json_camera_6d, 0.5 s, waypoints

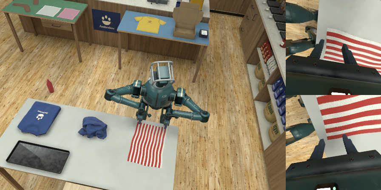R -24 245 2110, -7 66 75, -18 73 -66, 52. L 215 288 2092, -8 66 75, -17 73 -66, 52. Base. Camera 2618, 7 -66 -75
{"right": {"position": [-0.024, 0.245, 2.110], "rotation": [0.981, 0.183, -0.068, -0.182, 0.728, -0.661], "gripper": 0.052}, "left": {"position": [0.215, 0.288, 2.092], "rotation": [0.983, 0.175, -0.054, -0.167, 0.732, -0.660], "gripper": 0.052}, "base": [0.000, 0.000, 0.000]}

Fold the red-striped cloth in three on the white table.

{"right": {"position": [-0.031, 0.288, 2.150], "rotation": [0.980, 0.185, -0.079, -0.190, 0.729, -0.657], "gripper": 0.052}, "left": {"position": [0.212, 0.332, 2.131], "rotation": [0.982, 0.179, -0.062, -0.174, 0.726, -0.666], "gripper": 0.052}, "base": [0.000, 0.000, 0.000]}
